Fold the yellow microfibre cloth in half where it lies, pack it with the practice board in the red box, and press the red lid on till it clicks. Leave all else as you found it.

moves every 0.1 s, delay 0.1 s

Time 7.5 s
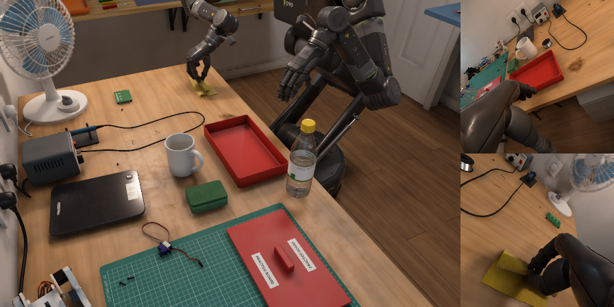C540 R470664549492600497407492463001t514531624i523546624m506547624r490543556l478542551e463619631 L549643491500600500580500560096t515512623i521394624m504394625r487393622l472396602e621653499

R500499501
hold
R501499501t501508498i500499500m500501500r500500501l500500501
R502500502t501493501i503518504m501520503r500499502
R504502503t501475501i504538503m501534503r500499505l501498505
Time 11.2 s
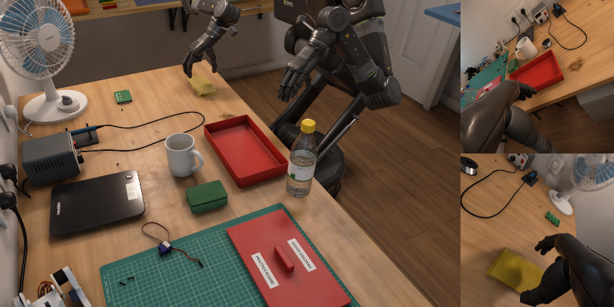C540 R474658550498600499407498463080t515499624i524594626m506594625r490540566l479539560e462617630 L549644491500600500580500560096t515512623i521394624m504394625r487393622l472396602e621652500

R501518501
R501525501
R501524501500501500500
R501520501
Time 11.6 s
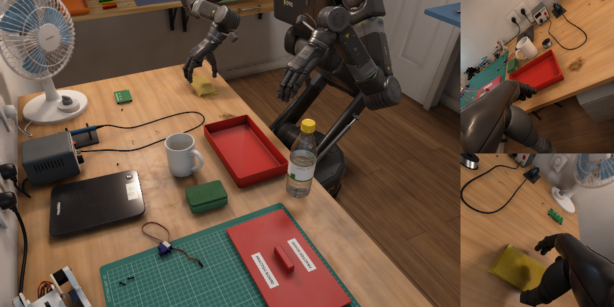C540 R474666550498600499407498463080t515499624i524594626m506594625r490540566l479539560e464622631 L549644491500600500580500560096t515512623i521394624m504394625r487393622l472396602e621652500

R500514501e501504501
R500507501
hold
hold
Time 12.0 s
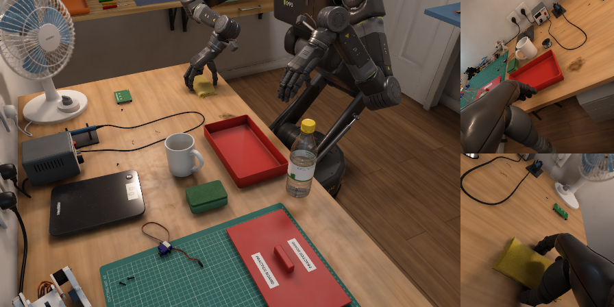C540 R474671550498600499407498464080t515499624i524594626m506594625r490540566l479539560e464623631 L549644491500600500580500560096t515512623i521394624m504394625r487393622l472396602e621653499

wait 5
Rt500506500i500496500m500495500
Rt500511500i500490500m500489500
Rt500512500i500489500m500488500
R499499501t500512500i500490500m500488500
